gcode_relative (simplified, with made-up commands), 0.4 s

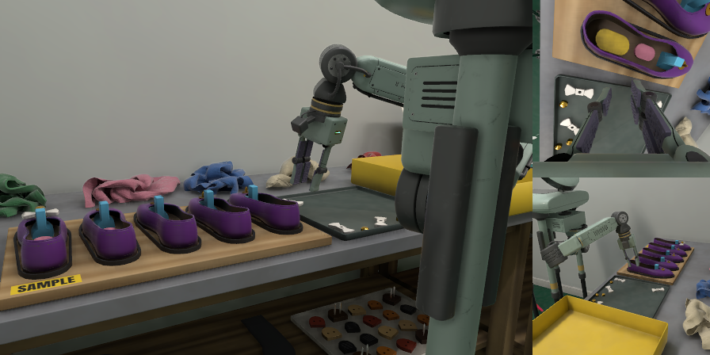R 604 -27 940, 25 8 -97, 92 28 26, 32. Base. Camera -140 474 1131, 86 -46 -21, -47 -88 1

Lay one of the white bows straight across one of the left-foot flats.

G91 G1 X-33.0 Y-65.2 Z-12.8 A-2.1 B6.4 C14.0 S31.6
